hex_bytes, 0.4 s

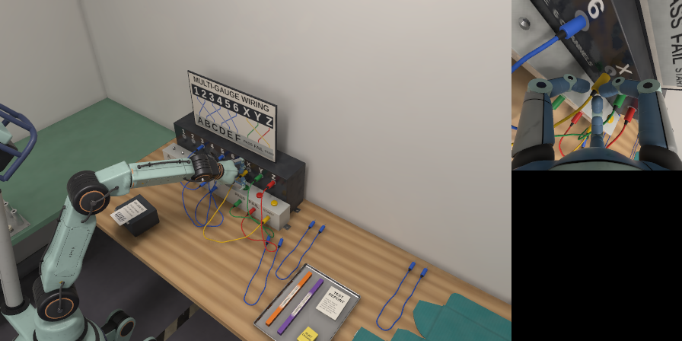R -80 1032 1187, 51 64 58, 86 -38 -33, 17, tips 0 -20 132, 11 6 127, -15 10 133. Base. Camera 1186, -2 65 76, 100 3 0

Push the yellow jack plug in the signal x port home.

7C67E37DF82381B7DCD7F80080080084C82682D7ED801801800800800
